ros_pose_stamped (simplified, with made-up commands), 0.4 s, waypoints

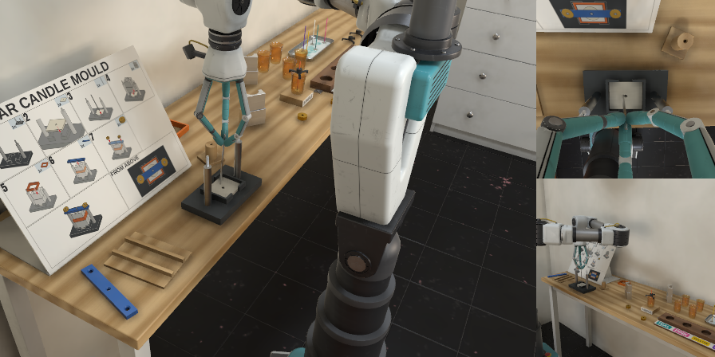R 358 -86 149, 0 0 -100, -51 -86 0, 0, tips 0 -7 199, 6 4 199, -6 3 199. Base. Camera -131 678 718, 36 -72 -59, -87 -49 6
pose: {position: {x: 0.3580, y: -0.0862, z: 0.1488}, orientation: {x: 0.965, y: -0.263, z: -0.001, w: 0.002}}
gripper: {position: 0.0004}
thumb: {thumb_x: 0.0000, thumb_y: -0.0066, thumb_z: 0.1987}
index: {index_x: 0.0057, index_y: 0.0035, index_z: 0.1994}
middle: {middle_x: -0.0059, middle_y: 0.0029, middle_z: 0.1995}
base: {forward: 0.0000, left: 0.0000, turn_left: 0.000}

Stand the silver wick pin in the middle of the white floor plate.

pose: {position: {x: 0.3562, y: -0.0876, z: 0.1465}, orientation: {x: 0.965, y: -0.263, z: -0.001, w: 0.001}}
gripper: {position: 0.0000}
thumb: {thumb_x: 0.0000, thumb_y: -0.0038, thumb_z: 0.1976}
index: {index_x: 0.0014, index_y: 0.0016, index_z: 0.1978}
middle: {middle_x: -0.0011, middle_y: -0.0003, middle_z: 0.1977}
base: {forward: 0.0000, left: 0.0001, turn_left: 0.000}
